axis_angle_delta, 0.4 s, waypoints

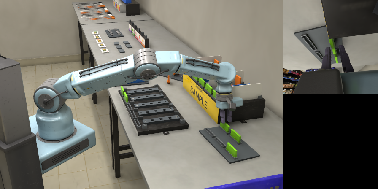R 531 -521 59, -9 -15 -98, 88 -47 -1, 20. Base. Camera -619 -1114 765, 67 61 -42, 67 -74 -1

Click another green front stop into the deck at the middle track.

position: 0.2 -0.2 -2.0; rotation: -0.54 -0.84 -0.06 0.2
base: 0.0 0.0 0.0
